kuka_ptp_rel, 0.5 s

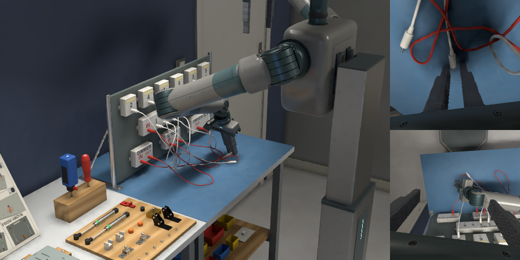R joints 119 29 -66 126 -48 102 -63, 342 -107 1467, 1 0 -100, 18 98 0, 128. L joints 66 15 -105 103 64 -55 -5, 440 -98 917, -6 -35 -93, 99 -16 -1, 19. Torso joints 921. Base. Camera -655 1761 1909, 53 -76 -38, -82 -57 -1

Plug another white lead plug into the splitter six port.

L: PTP_REL {A1 0.11, A2 1.69, A3 -0.07, A4 0.77, A5 0.24, A6 0.34, A7 -1.01}
